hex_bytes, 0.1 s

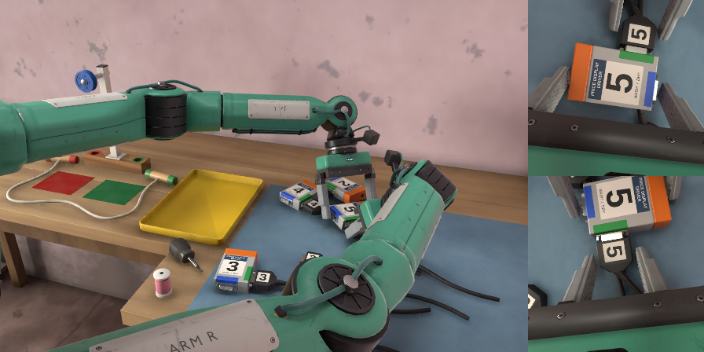R 199 519 768, -30 77 56, 92 9 38, 47. L 185 518 845, 12 86 -50, -92 -9 -38, 105. Camera 544, 0 46 89, 100 0 0

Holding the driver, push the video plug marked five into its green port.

800800800800800800BF2800800800800800800388
